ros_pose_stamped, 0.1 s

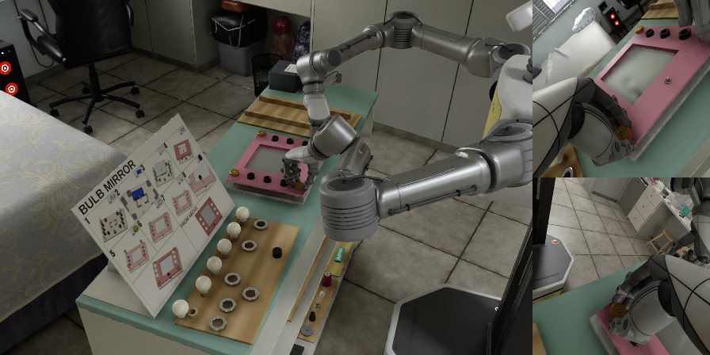R 580 -94 878, 0 -1 -100, -47 88 -1, 19, tips 16 33 134, 26 68 135, 7 69 135, -11 44 67. L 572 135 878, -1 1 -100, -95 30 1, 18, tips 16 -34 134, 26 -66 135, 7 -69 135, -11 -44 67. Base. Camera 242 1255 1740, 29 -76 -59, -93 -36 -1
right_pose: {position: {x: 0.5799, y: -0.0944, z: 0.8777}, orientation: {x: 0.244, y: -0.970, z: 0.007, w: 0.000}}
right_gripper: {position: 0.0188}
right_thumb: {thumb_x: 0.0158, thumb_y: 0.0335, thumb_z: 0.1336}
right_index: {index_x: 0.0256, index_y: 0.0681, index_z: 0.1348}
right_middle: {middle_x: 0.0071, middle_y: 0.0688, middle_z: 0.1349}
right_ring: {ring_x: -0.0108, ring_y: 0.0436, ring_z: 0.0672}
left_pose: {position: {x: 0.5723, y: 0.1354, z: 0.8778}, orientation: {x: -0.592, y: 0.806, z: 0.007, w: 0.000}}
left_gripper: {position: 0.0175}
left_thumb: {thumb_x: 0.0159, thumb_y: -0.0339, thumb_z: 0.1336}
left_index: {index_x: 0.0260, index_y: -0.0661, index_z: 0.1354}
left_middle: {middle_x: 0.0070, middle_y: -0.0691, middle_z: 0.1348}
left_ring: {ring_x: -0.0106, ring_y: -0.0436, ring_z: 0.0666}
base: {forward: 0.0000, left: 0.0000, turn_left: 0.000}

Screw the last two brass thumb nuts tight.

right_pose: {position: {x: 0.5800, y: -0.0946, z: 0.8780}, orientation: {x: 0.015, y: -1.000, z: 0.005, w: -0.002}}
right_gripper: {position: 0.0038}
right_thumb: {thumb_x: 0.0168, thumb_y: 0.0475, thumb_z: 0.1296}
right_index: {index_x: 0.0246, index_y: 0.0611, index_z: 0.1328}
right_middle: {middle_x: 0.0061, middle_y: 0.0619, middle_z: 0.1319}
right_ring: {ring_x: -0.0108, ring_y: 0.0436, ring_z: 0.0642}
left_pose: {position: {x: 0.5717, y: 0.1356, z: 0.8781}, orientation: {x: -0.392, y: 0.920, z: 0.002, w: -0.002}}
left_gripper: {position: 0.0028}
left_thumb: {thumb_x: 0.0168, thumb_y: -0.0485, thumb_z: 0.1289}
left_index: {index_x: 0.0248, index_y: -0.0581, index_z: 0.1328}
left_middle: {middle_x: 0.0069, middle_y: -0.0615, middle_z: 0.1320}
left_ring: {ring_x: -0.0106, ring_y: -0.0436, ring_z: 0.0636}
base: {forward: -0.0001, left: 0.0000, turn_left: 0.000}
